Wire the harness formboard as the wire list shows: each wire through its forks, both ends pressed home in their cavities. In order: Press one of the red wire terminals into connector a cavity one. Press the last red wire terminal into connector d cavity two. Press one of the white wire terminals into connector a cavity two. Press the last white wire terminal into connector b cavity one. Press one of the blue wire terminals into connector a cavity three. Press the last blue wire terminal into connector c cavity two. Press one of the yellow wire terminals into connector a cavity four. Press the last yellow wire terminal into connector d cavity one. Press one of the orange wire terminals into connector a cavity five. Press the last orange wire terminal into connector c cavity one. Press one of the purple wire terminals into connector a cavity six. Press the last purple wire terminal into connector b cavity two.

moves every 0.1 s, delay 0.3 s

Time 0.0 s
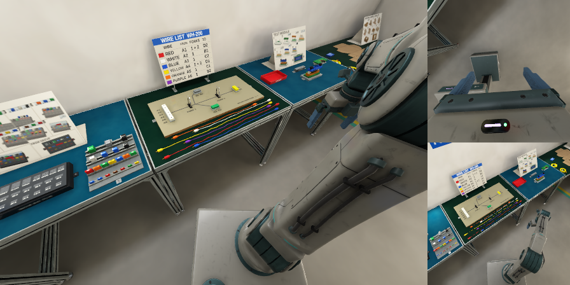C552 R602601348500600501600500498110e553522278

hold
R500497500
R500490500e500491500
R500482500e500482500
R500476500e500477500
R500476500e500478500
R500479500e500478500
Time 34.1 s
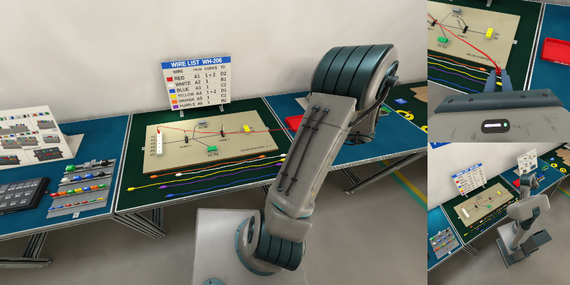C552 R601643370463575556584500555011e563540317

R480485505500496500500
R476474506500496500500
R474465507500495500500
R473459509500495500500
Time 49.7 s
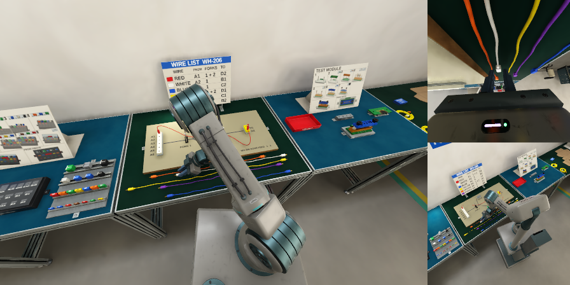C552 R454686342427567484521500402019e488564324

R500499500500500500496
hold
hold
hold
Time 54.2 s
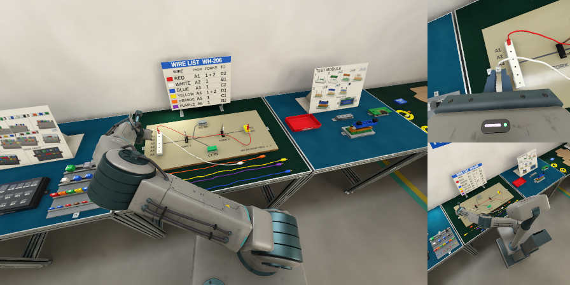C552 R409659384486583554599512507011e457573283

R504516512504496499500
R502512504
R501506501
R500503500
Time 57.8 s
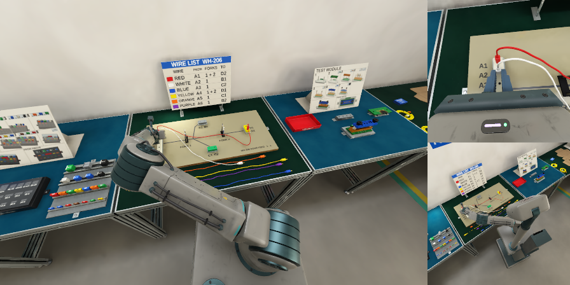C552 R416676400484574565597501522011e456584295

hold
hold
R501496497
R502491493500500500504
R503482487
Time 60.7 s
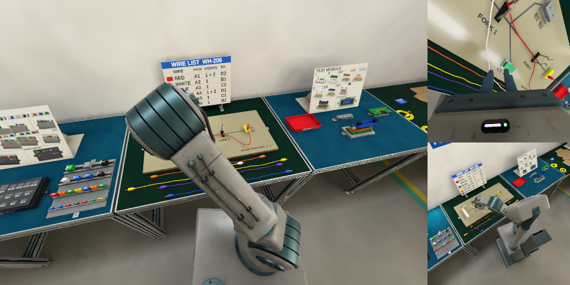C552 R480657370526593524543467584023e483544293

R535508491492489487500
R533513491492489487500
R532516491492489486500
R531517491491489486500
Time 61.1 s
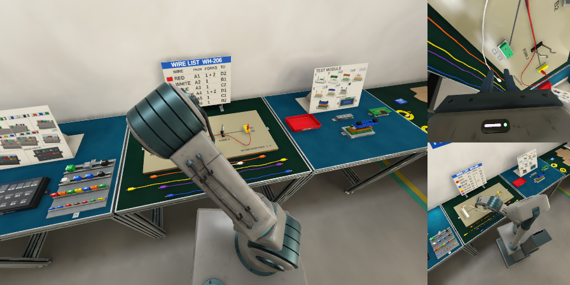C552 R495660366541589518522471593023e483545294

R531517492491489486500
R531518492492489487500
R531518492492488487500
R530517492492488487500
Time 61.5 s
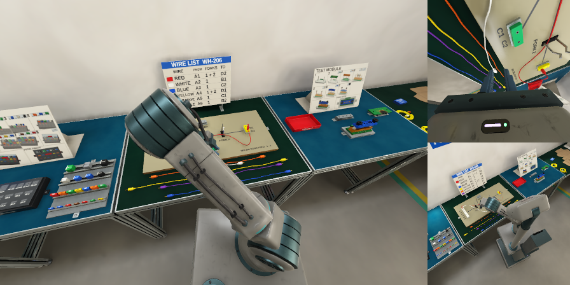C552 R508666362555582516502480598023e478551297

R528516493492489487500e480525504
R524514494493491489500e482524502
R519511495495493491500
R512506497497496495500
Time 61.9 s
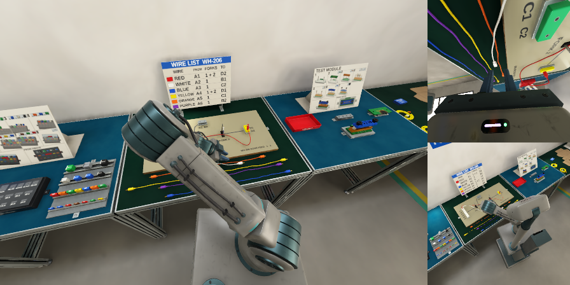C552 R519673360565574517485491598023e473557299

hold
hold
hold
hold
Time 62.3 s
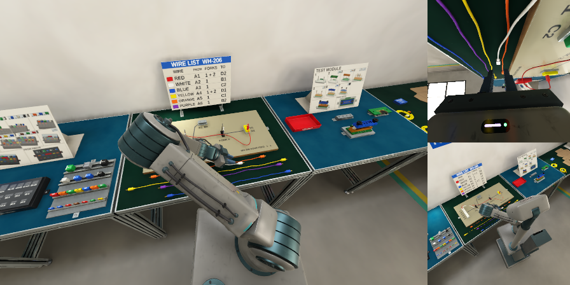C552 R526677358572567518476499597023e468565300

R512510503500503500500
R524519505500505500500
R529523506
R523519504500501500496
R515513502
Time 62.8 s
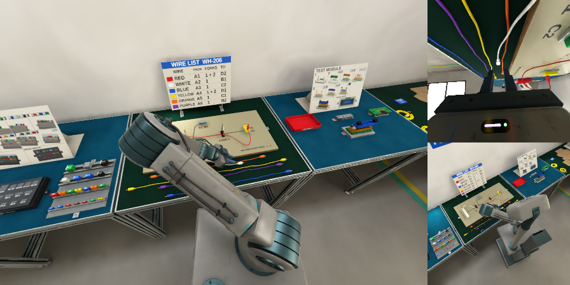C552 R527678359572568517477499597023e468566302

R508508501
R504504501
hold
hold
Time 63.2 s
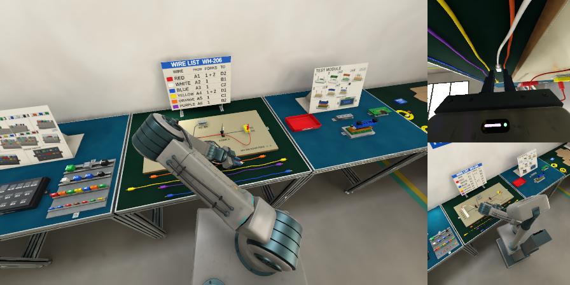C552 R537686361573567515480500598019e468574310

R500500500500500500496
hold
R500500500500500500496
hold
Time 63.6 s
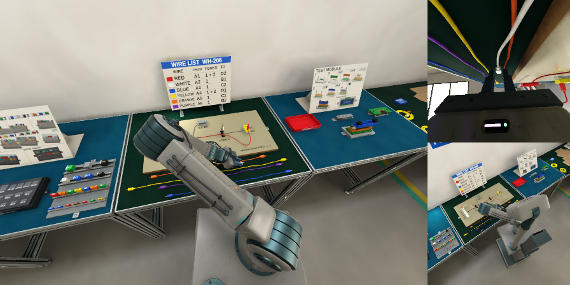C552 R538687361572567515480500598019e467575311

R500500500500500500494
R500500500500500500494
R500500500500500500495
hold
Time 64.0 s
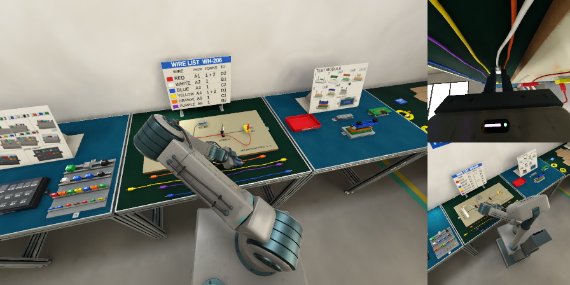C552 R537687361573567515480500598011e467575311

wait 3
R500496500501501502500
R501491500502502505500
R503484499503504509500
R503478498504506512500
R503473498505508514500
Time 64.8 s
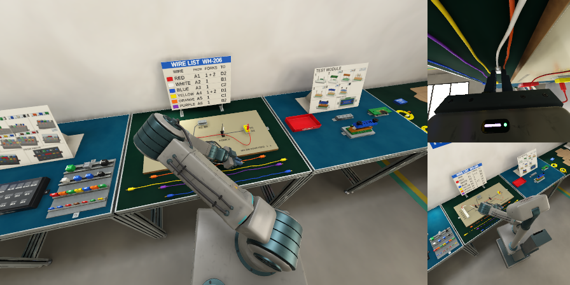C552 R537686361571568515481498598011e468575311

R503471498505509516500
R503470499505509517500
R503469500505509517500
R502469502506509517500
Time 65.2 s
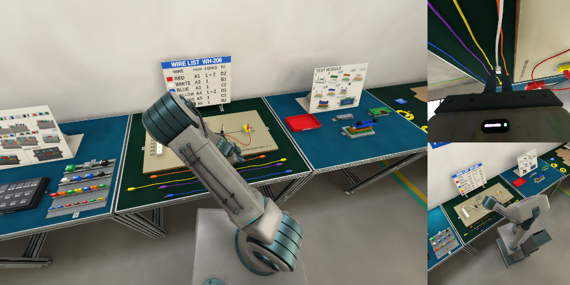C552 R538677360560579513491490599011e479559310

R502470503506509517500
R502470503506509517500
R501469503505509517500
R501469503505509517500
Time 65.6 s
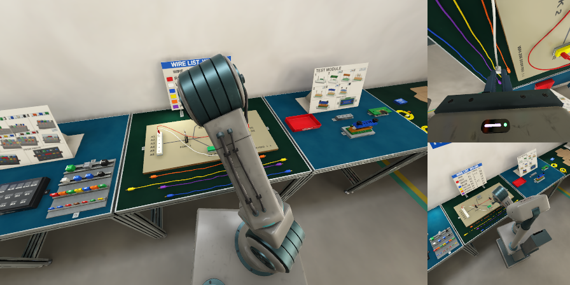C552 R539662361538591514509481598011e506536304

R501469504505508517500
R500470504506508517500
R500471505506509517500
R500473509506509517500
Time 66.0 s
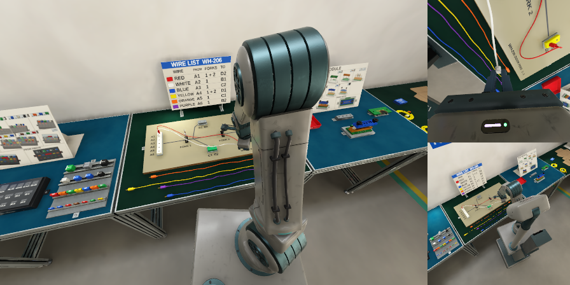C552 R540649362517597517526478594011e526526295

R500475515505509517500
R500478521505509517500
R500481525506509517500
R500483527506508517500
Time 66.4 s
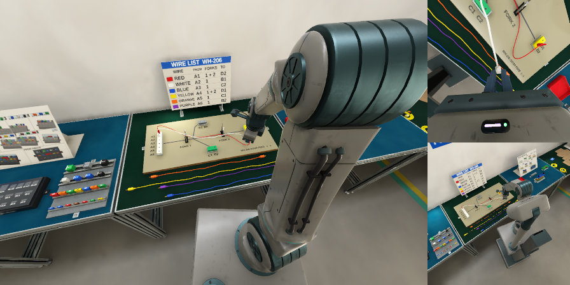C552 R540639365499597524541479589011e534523287

R500484528506508517500
R501487529506509517500e504504515
R502492530506509517500
R503498531506509516500
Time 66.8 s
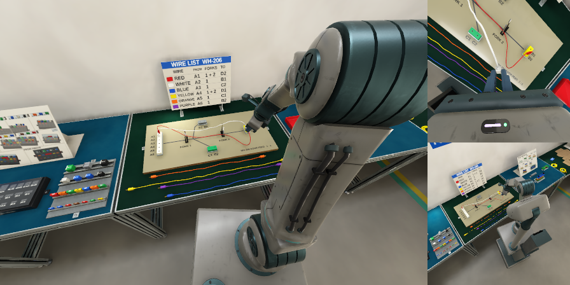C552 R540631375479593532556484582011e538523288

R505505531506509516500
R506512526505508514500
R506519521504506512500
R507527513503504507500
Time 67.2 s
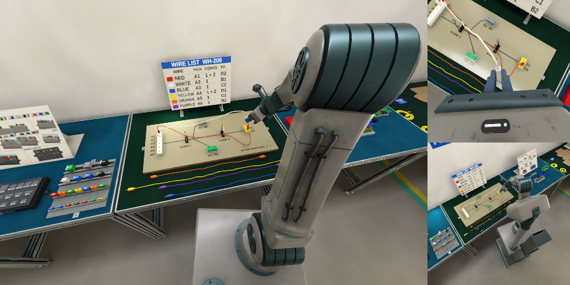C552 R541629387464583542568493573011e541526296

R508533506502502504500
R509536501
R509538499
R509539499
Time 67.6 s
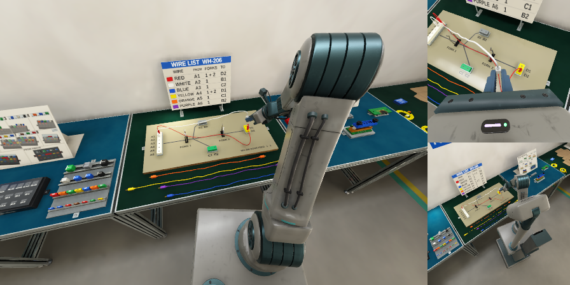C552 R543638395456575549574500567011e545531308

R508538499e508520526
R503533498
R496526497500501500500
R487516497
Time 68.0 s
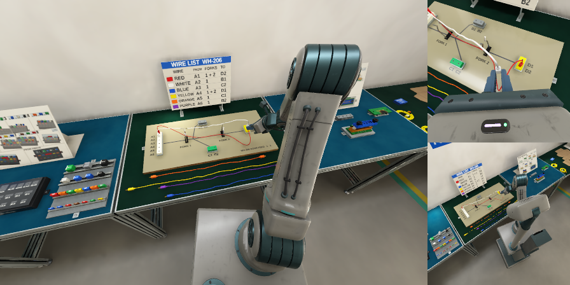C552 R547655395455574550574500567011e551540321

R481509497500502500500
R479503497
R481501497501501500500
R489499498
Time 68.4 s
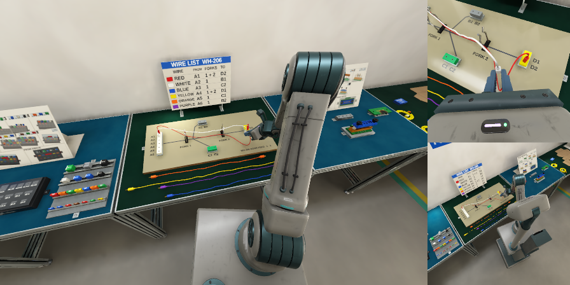C552 R544663394456574550575500566011e551544325

hold
hold
hold
hold
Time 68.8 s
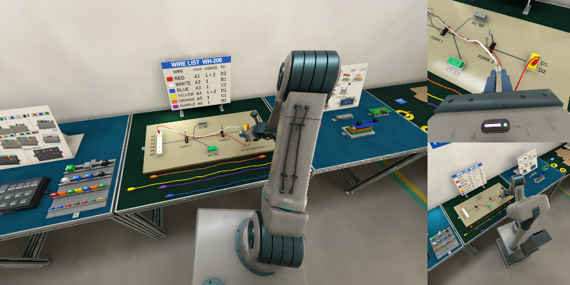C552 R538663393456574551576500565011e548543325

hold
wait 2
R496495500499501500500
R492488500497501500500
R484478500496501500500
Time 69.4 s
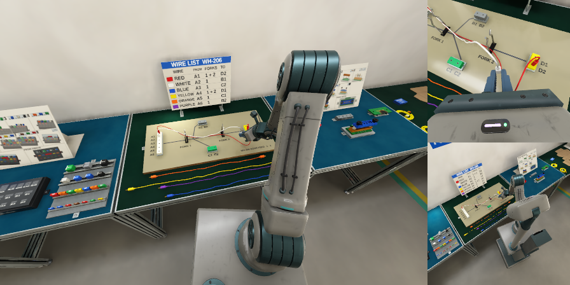C552 R538663393456574551576500565011e548543325

R477471502494502501500
R469470507492503501500
R464474513491503501500
R460483521492503500500
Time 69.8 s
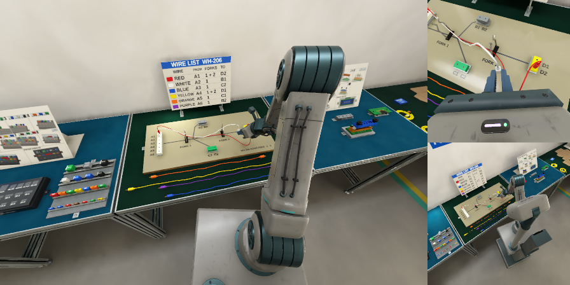C552 R532656394457576548577504563011e544538319

R458491526492503501500
R457497530492504501500
R456498531493505501500
R456498532497505500500
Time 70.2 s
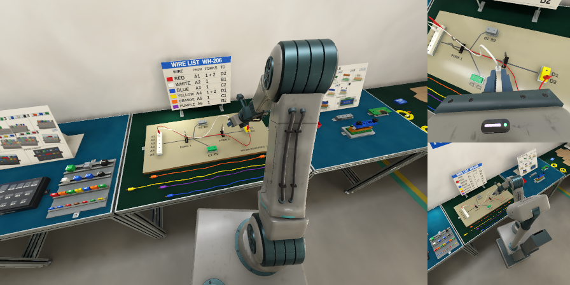C552 R516648401458581540580512559011e535537317

R456498533500506499500e466516512
R456499533502507499500
R455499534504508499500
R456498534505508498500
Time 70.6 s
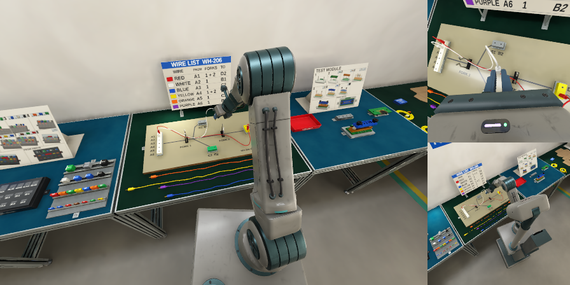C552 R500647412460584537583515554011e526541322

R457498534506508498500
R456498533506508498500
R458500533506508498500
R465502528506508499500
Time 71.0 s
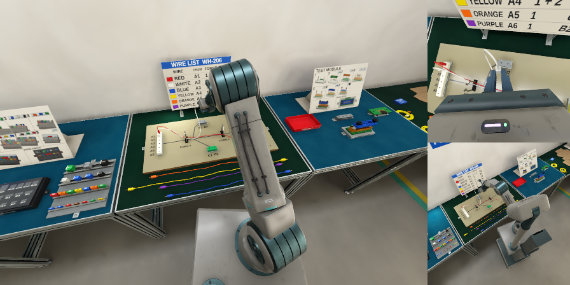C552 R482647426466583545588511546011e511549326

R475508522506508499500
R494516510505508498500
R511524499505508498500
R525530490505507499500
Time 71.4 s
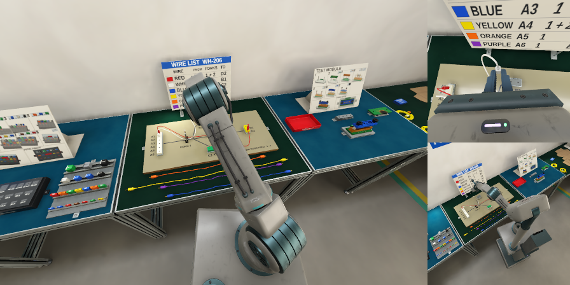C552 R466647438474580555593506536011e496561328

R530533486505507499500
R526532488503505499500
R517527491502503499500
R509520495501502500500
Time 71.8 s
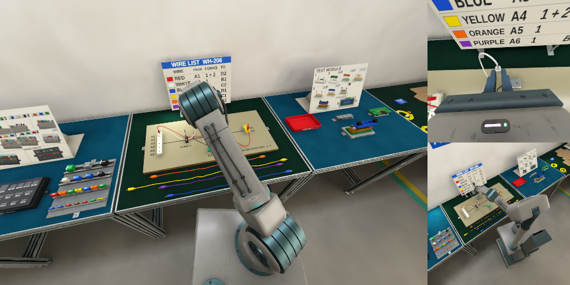C552 R472659436482575563597501525011e496563330

R504514497
R501507499
hold
hold
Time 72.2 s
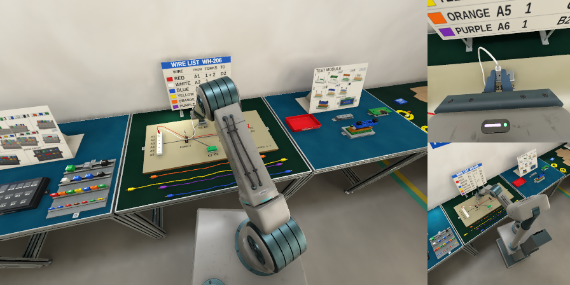C552 R476668434485574566598500522011e505564335

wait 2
R500505500
R500510500
R500512500
R500510501e509506508
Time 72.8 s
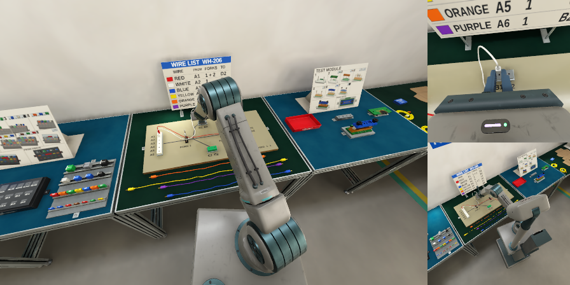C552 R477669434485574565598501522011e505564336

R500510500e509506508
R500509500e507506506
Re504503503
R500504500
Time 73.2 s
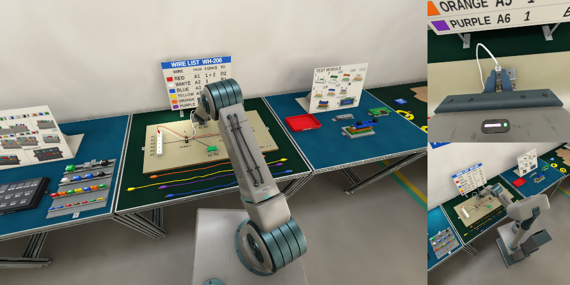C552 R477673434485574565598500522011e508567339

hold
hold
R500507500
R500510500
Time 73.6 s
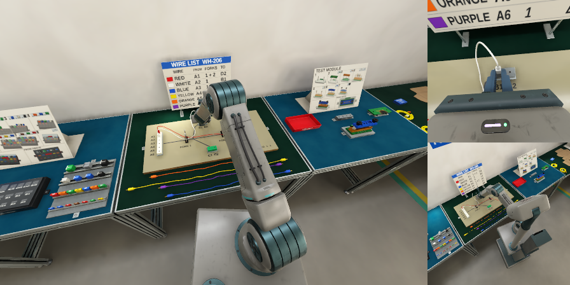C552 R476675434485574566598500522011e509568340

R500513500
R500514500
hold
R500512500
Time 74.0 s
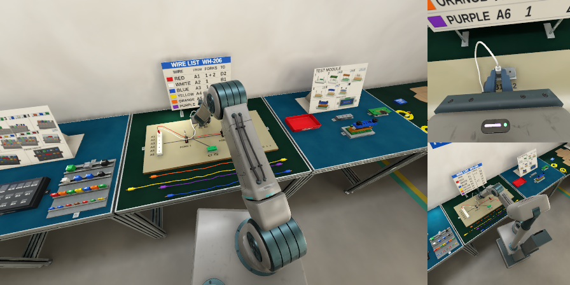C552 R476676434485573566598500521011e511569342

hold
hold
R500504500
R500499500
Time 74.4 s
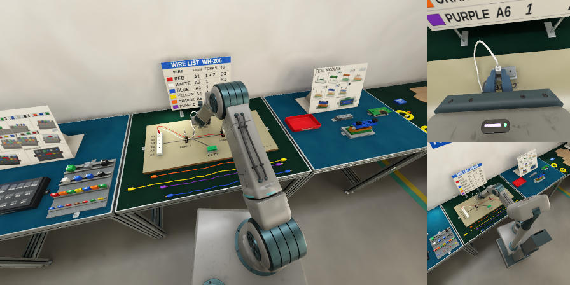C552 R476677435485573567598500521011e512570343

R500498500
hold
hold
R500498500500500500510
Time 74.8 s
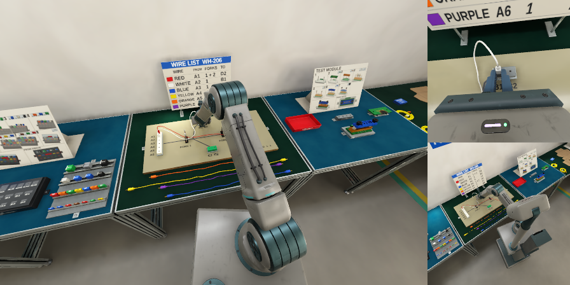C552 R477677434485574565598500522011e510569341

R500498500500500500504
hold
hold
hold
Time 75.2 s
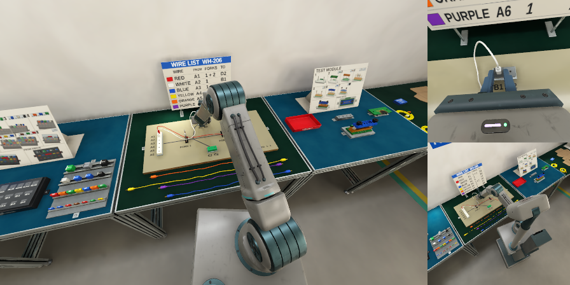C552 R476676434485574565598500522020e509569341

hold
R501497496
R502492492500500500504
R504482487
R506473482500500499507
R506464479499500500500
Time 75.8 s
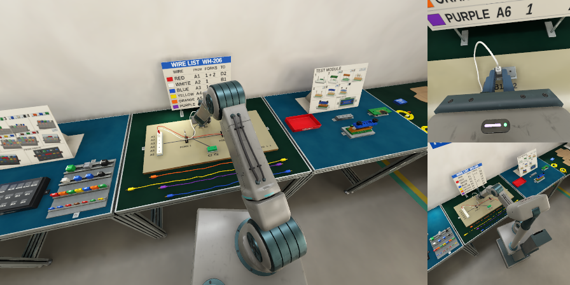C552 R476676433485574565598500522015e510568340

R504459478
R502463476496502502500
R499472473493504505500
R495484470490506508500
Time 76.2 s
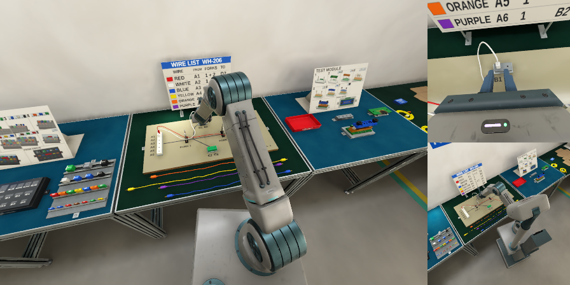C552 R479666427486574565598500522022e511558334

R495494467488507510500
R494501465487508511500
R493503464486508512500
R493504464485508512500
